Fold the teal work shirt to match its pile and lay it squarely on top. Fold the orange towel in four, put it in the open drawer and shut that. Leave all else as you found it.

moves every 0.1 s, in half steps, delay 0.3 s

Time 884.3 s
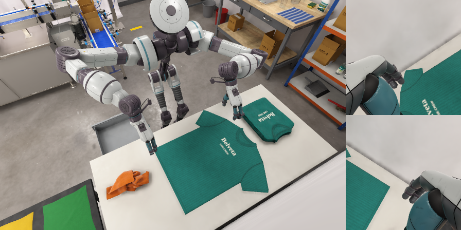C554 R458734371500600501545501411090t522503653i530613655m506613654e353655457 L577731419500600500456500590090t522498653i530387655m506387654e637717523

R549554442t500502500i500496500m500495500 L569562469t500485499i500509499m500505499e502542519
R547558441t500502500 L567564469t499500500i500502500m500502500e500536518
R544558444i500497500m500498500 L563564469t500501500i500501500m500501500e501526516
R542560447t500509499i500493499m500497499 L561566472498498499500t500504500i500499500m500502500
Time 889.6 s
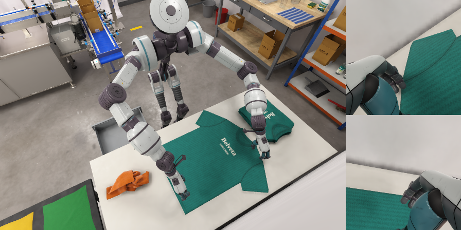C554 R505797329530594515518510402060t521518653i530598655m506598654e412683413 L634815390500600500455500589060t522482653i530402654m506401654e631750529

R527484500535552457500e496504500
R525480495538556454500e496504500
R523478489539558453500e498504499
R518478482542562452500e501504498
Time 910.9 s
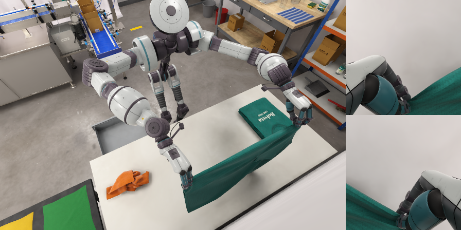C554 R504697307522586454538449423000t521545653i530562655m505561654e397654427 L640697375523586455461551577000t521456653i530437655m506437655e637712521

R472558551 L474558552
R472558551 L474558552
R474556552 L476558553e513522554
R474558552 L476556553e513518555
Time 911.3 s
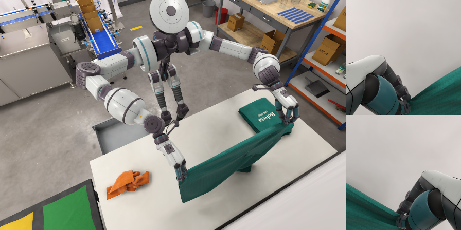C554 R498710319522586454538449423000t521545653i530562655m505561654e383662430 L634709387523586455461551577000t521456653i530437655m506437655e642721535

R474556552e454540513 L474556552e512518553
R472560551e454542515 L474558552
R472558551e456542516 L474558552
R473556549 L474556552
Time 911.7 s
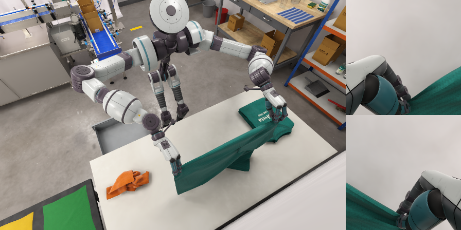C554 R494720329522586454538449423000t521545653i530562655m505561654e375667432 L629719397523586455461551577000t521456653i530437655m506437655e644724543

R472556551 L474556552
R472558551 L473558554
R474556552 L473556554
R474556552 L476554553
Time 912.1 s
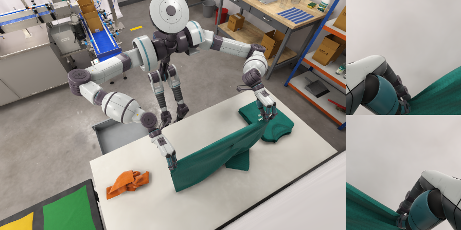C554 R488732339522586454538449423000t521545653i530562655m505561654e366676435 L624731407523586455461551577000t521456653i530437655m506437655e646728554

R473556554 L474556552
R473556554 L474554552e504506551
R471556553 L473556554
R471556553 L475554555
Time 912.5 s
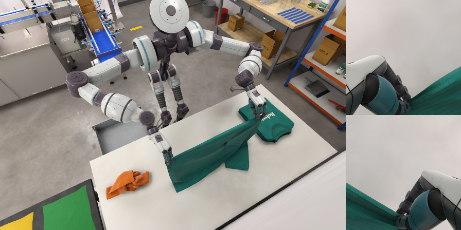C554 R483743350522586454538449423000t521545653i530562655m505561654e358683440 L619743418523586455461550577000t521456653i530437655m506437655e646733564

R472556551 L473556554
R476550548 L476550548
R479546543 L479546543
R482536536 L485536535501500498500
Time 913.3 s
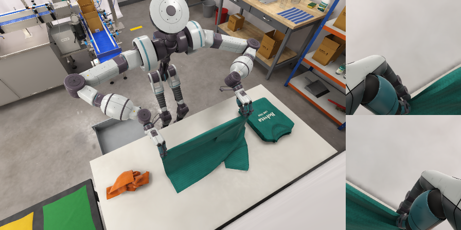C554 R473763369522586454538449423000t521545653i530562655m505561654e347696449 L609762437523586455461551577000t521456653i530437655m506437655e646736582

hold
hold
hold
hold
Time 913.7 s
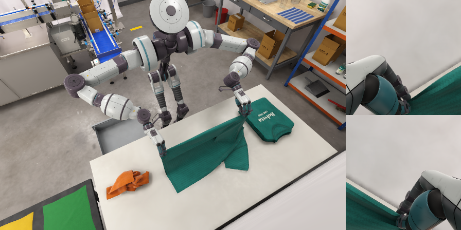C554 R473765370522586454538449423000t521545653i530562655m505561654e345697450 L608764438523586455462550577000t521456653i530437655m506437655e646737584

hold
hold
hold
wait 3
R499502502 L499502502
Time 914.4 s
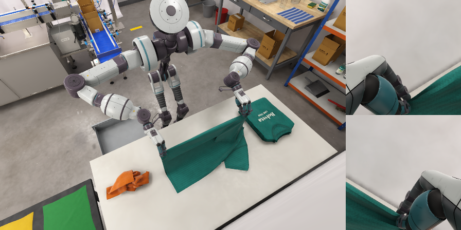C554 R473765370522586455538449423000t521545653i530562655m505561654e346697450 L608764438523586455462550577000t521456653i530437655m506437655e646737583

R496508509 L496508509
R491518518 L491518518
R486528529 L486528529e500494522
R482536536 L482534536
R478544540 L479542541
R478548545 L478550545
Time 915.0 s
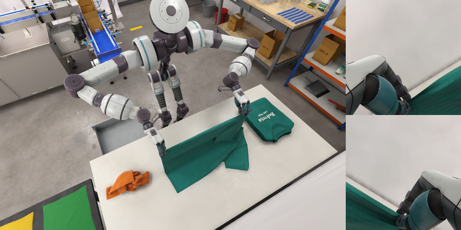C554 R472767373522586454538449423000t521545653i530562655m505561654e345698451 L607766441523586455461550577000t521456653i530437655m506437655e645737585

R475550546502500501500 L475550546
R476548548 L477548547
R476550548 L476550548
R477550547 L477550547502502501500
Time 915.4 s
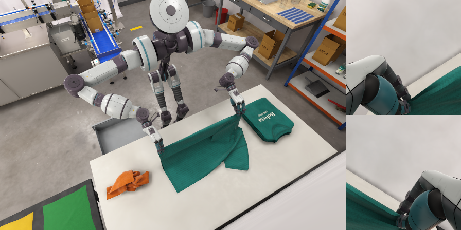C554 R467777382522586455538449423000t521545653i530562655m505561654e340703456 L602776450523586455461550577000t521456653i530437655m506437655e644738592

R477552547 L475552546
R475550546500498500500 L477550547
R475552546 L477552547e494504521
R477550547e492504512 L477550547e495502520
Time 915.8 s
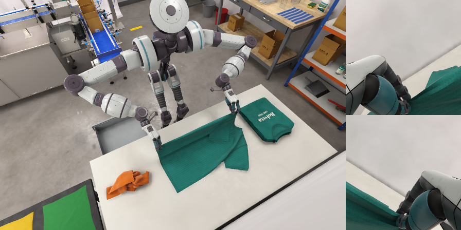C554 R462787392522586455538450423000t521545653i530562655m505561654e337706460 L597786460522587455462550578000t521456653i530437655m506437655e643739599

R477550547502500501500e497502505 L475550546
R478548545e498502504 L477552547
R475554546e499504502 L479554547
R475554546e504500493 L479552546
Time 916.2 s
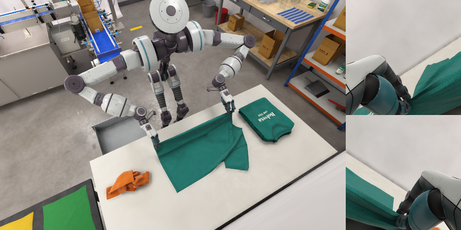C554 R458796401523586455539450423000t521545653i530562655m505561654e335708463 L593795468522587455462550578000t521456653i530437655m506437655e642739602

R476552544e509498487 L478550545
R478550545e512496481 L478550545
R479546543e516496477 L478546545
R479538541e514498480 L479540541
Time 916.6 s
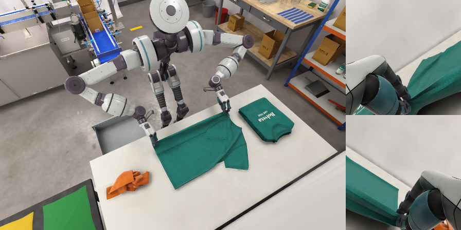C554 R453807410523587455539450423000t521545653i530562655m505561654e335708463 L589806477522587455462550578000t521456653i530437655m506437655e640741607

R483532534e506500487 L482532536
R487522527e504506496 L488520525
R491512513e502500496 L493510514
Re500500500 L497504505
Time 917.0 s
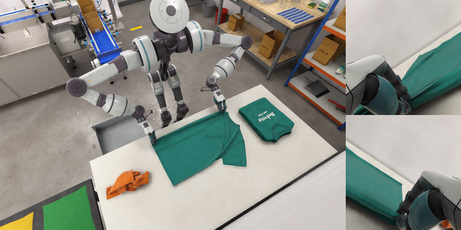C554 R449816419523587455539450423000t521545653i530562655m505561654e338708459 L584815487522587455462550578000t521456653i530437655m506437655e638744611

hold
hold
hold
hold
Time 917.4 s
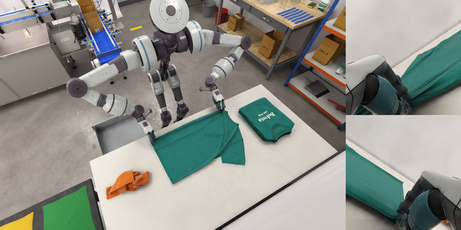C554 R447817421522587456539450423000t521545653i530562655m505561654e339708459 L583817489522587455462550578000t521456653i530437655m506437655e638744612

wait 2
Rt504530488i499481491m501495496 Lt504468487i498519491m500507495
Rt502510495i500500498m500509499e504492491 Lt502489495i499500498m500493498
R499500502t500489500i500519500m500517500 Lt500509500i499481500m500486500
Rt500483500i500521500m500523501 Lt499515500i497475501m500480500
Rt500480501i500523499m501520501 Lt500520501i497477499m500480501
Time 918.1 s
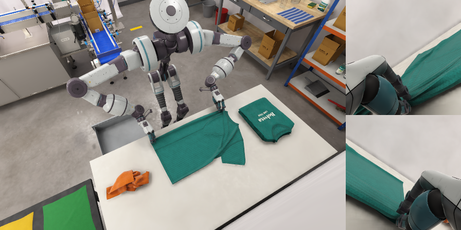C554 R447817421522587456539450422000t521545653i530563655m506562654e339708459 L583817489522587455462550578000t522456653i533438655m506436654e638744612

Rt500488501i500512500m500511501 Lt500512501i499488499m500489500
R500502500t500489502i500503500 L499502502t500511501i499498499m500496500
Rt500490502m500499500 Lt500510501i500502500m500501500
Rt500489502m500499500e504496493 Lt500511501
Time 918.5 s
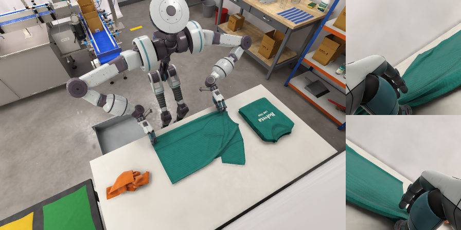C554 R448817421522587456539450423030t522535652i530586654m506586654e339707458 L583816489522587455462550578031t521465652i530413655m506414654e638744612

R499504502t500489502e508494488 L499502502t500511502
R498502504t500488502e504492491 Lt500511502
Rt500488502 L497502501t500511502
R498502504t500488502 L496502503
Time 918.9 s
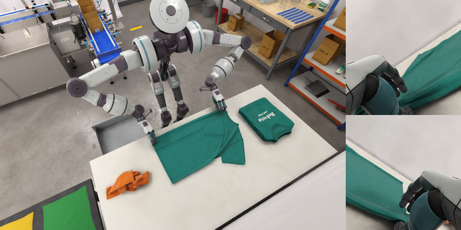C554 R448817421522587456539450422033t521534652i530586655m506586654e339707458 L583816489522587455462550578033t522467652i529413654m506413654e638744612

R498500504 L496500503500498500500t499510502
Lt499510502
R496502503t500489501 L499502502
Rt499490501 L499502502
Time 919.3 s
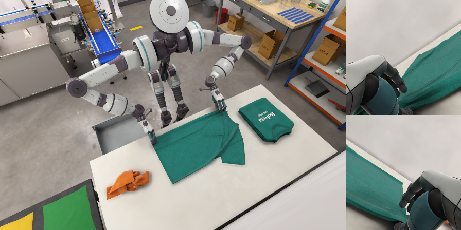C554 R448816422522587456539450422036t521531653i530586655m506586654e340706457 L583816489522587455462550578036t522470653i529413654m506414654e638743612

R498502504 Lt499507501
hold
Rt499492501
Lt499505500
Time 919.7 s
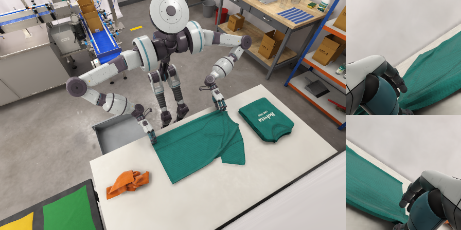C554 R447816422522587456539450422038t522528654i530586655m506586654e338707459 L582815490522587456461550577039t521473654i529413654m506414654e638744612

Rt499493500
Rt499494500 Lt499504500
R495500502 L498500504
R490494506502500501500 L497494510502500501500t499503500
R488488510t499496501e438546606 L496488513
R488480516504500502500e430564640 L496488512502502501500t500499500
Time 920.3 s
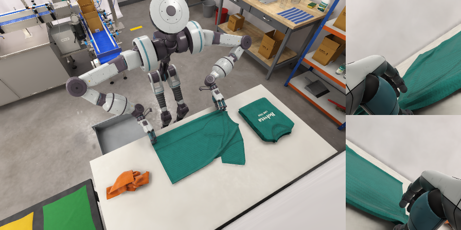C554 R447816422522587456539450422039t521527653i530586655m506586654e338707459 L582815490522587456461550577039t521472654i529413654m506414654e638744612

R485472517505500503500t500505500e438560648 Lt501496500
R483468516505500503500t501507499
R489478508 Lt500497499
hold
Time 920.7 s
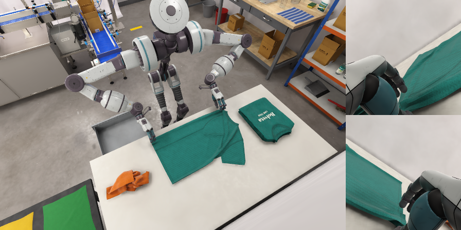C554 R445812425520588458540453421043t521523654i530586655m506586654e325717485 L582813492521587457461548578040t521474654i529413654m506414654e638741613

hold
Lt500499500
R500500500
hold
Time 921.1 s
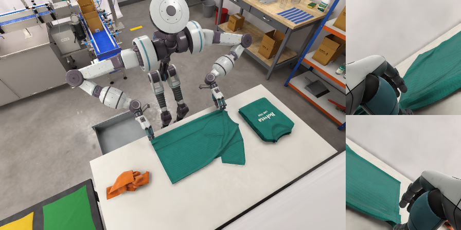C554 R443809426520589459540454421037t522529653i530586655m506586654e322720494 L582813492521588457461548578037t521471653i529413654m506414654e638741613

hold
R500500500
hold
hold
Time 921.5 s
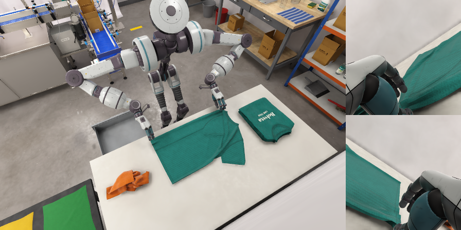C554 R443809426520589459540454421037t522529653i530586655m506586654e322720494 L582813492521588457461548578036t521470653i529413654m506414654e638741613

hold
Re496512516
R499500502502500501500e494526535
Re490542555
Re495550560
Re497554564
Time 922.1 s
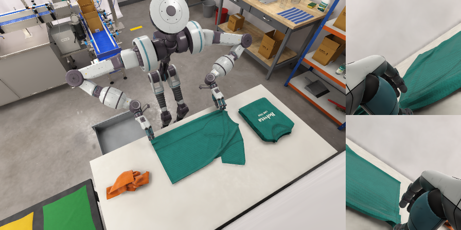C554 R443809426520589459540454421037t522529653i530586655m506586654e322720495 L582813492521588457461548578036t521470653i529413654m506414654e638741613

Re500554563
R498502499e504556564
Re505556565
Re508552560
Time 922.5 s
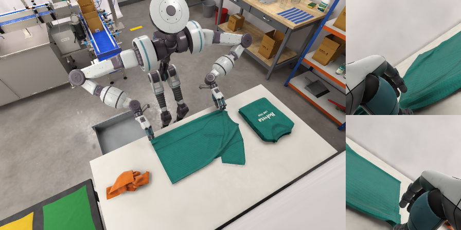C554 R443809426520589460540455420037t522529653i530586655m506586654e321729506 L582813492521588457461548578036t521470653i529413654m506414654e638741613

Re512552557
R500500500e513550554
Re510532534
hold
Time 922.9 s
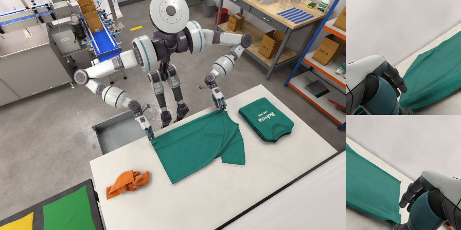C554 R443809426520589460540455420037t522529653i530586655m506586654e322743521 L582813492521588457461548578036t521470653i529413654m506414654e638741613

hold
hold
R508494484i500499500 L511494492498498499500i500501500m500501500
R517486466t500503500i500497500m500499500 L521488481t500497500
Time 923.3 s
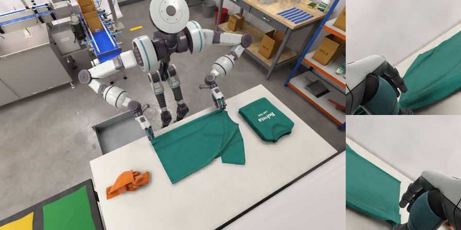C554 R443809426520589459540455420037t522529653i530586655m506586654e324747525 L582813492521588457461548578036t521470653i529413654m506414654e638741613

R528478449502500501500t500501500i500499500 L534480463t500500501i501500500
R534476441506500501500t500502500i500498500e507478392 L537474447t500499500
R539474435508500502500t499500500i500501500e511462371 L537468429502500501500t500494499i500504500m500502500
R539474435509500504500e516450365 L531464415504500502500t500500499i500501501m500500501
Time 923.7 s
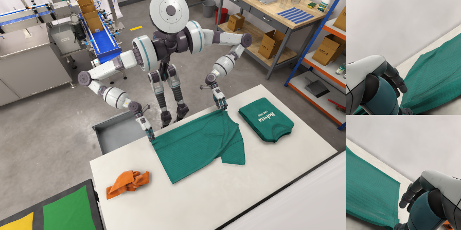C554 R445807422520589459540455420035t522531653i530585655m506586654e324747520 L584812490522587456461549578034t521469653i529414654m506414654e639740613

R533478443508500506500e520442376 L526468417505500503500t500501500
R527484451509502504500e520458405 L518476428506500505500i500499500m500499500
R521488457509502504500e523494440 L515480438506500505500
R522488460509500504500e526526462 L512480439509500504500
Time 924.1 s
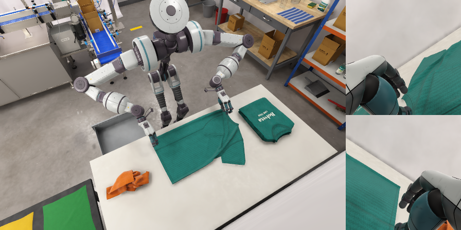C554 R453802409518592465541460418034t521531653i530585655m506585654e326741496 L592805475522588458460547579031t521466652i530416655m506415655e640740608

R525490459511500505500e526546470 L511482438511500505500
R527492455511500505500e533560474 L511482434511500505500
R529492452511500505500e542570474 L512482426513500506500
R532492444513500504500e555582471 L512480417516500508500
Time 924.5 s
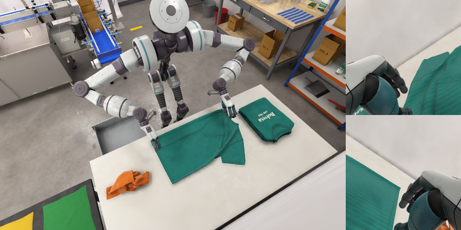C554 R458800401514594471542467415034t521531653i530585655m506585654e331738481 L594802462519591464459541581034t521469653i530415654m506415654e641744598

R536492437515500505500e571596464 L511480405517500511500
R538492432516500508500e580586452 L511478396517500511500
R539496430516500508500e581562440 L511484392520500510500
R539494430516500508500 L514484391520500510500
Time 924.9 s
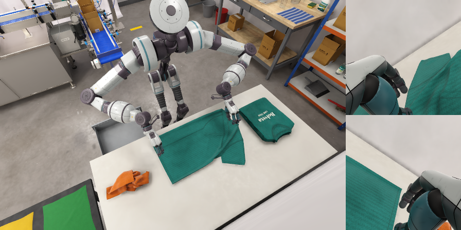C554 R464799391511597479543477413034t521531653i530585655m506585654e340752475 L597798447514595473457530585034t521469653i530415654m506415654e642748583

R539496435514500507500 L512492394518500509500e484500389
R537500436511500505500 L515498398514500507500e481500399
R536506437507500504500 L516506401509500504500e477502408
R533518438504500502500 L517520403507500504500e472510417
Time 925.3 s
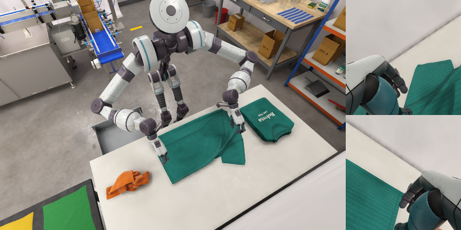C554 R472798377505600491544490411034t521531653i530585655m506585654e356766464 L599795425507599487455515588034t521469653i530415654m506415654e640750561

R532526440502500501500 L517530403505500503500e469512420
R531538442504500502500 L516542405504500502500e463514421
R531540442 L517548408504500502500
R528540445502500501500 L518550415504500502500
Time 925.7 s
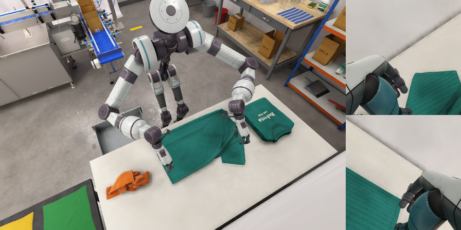C554 R479800364502600496545496411034t521531653i530585655m506585654e370770453 L602797405503600495455506589034t521469653i530415654m506415654e635750541

R523542453502502501500 L516550428
R518534464502502501500 L512542441500500500500
R512524477 L509534460500498500500
R505512489 L505518480
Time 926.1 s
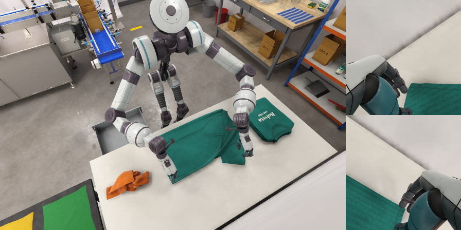C554 R485808353500600500545499411034t521531653i530585655m506585654e382774447 L605807387500600500455500589034t521469653i530415654m506415654e627753524

R500504496
hold
R499500502
hold
